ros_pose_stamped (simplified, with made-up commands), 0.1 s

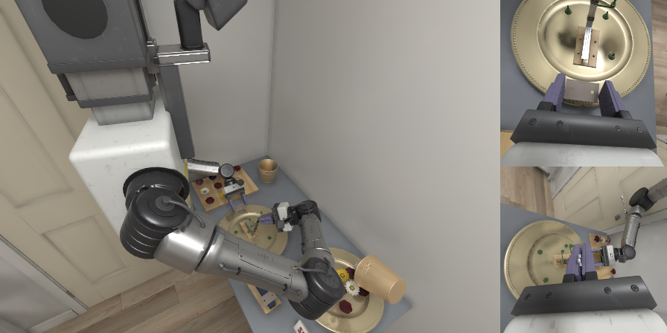R 330 -10 222, -83 38 -41, -15 55 82, 2. L 274 218 62, 20 -74 -64, -97 -26 0, 57. Base. Camera 151 -542 975, 17 73 -66, 97 -23 0
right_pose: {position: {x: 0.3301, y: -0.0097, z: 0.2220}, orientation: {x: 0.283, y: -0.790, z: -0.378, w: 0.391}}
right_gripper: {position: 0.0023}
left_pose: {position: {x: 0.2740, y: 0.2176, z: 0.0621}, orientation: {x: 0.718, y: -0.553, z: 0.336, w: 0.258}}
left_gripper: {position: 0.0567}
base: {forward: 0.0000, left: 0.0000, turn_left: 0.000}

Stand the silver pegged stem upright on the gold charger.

right_pose: {position: {x: 0.3314, y: -0.0103, z: 0.2190}, orientation: {x: 0.283, y: -0.790, z: -0.379, w: 0.391}}
right_gripper: {position: 0.0000}
left_gripper: {position: 0.0460}
base: {forward: -0.0002, left: 0.0000, turn_left: 0.000}
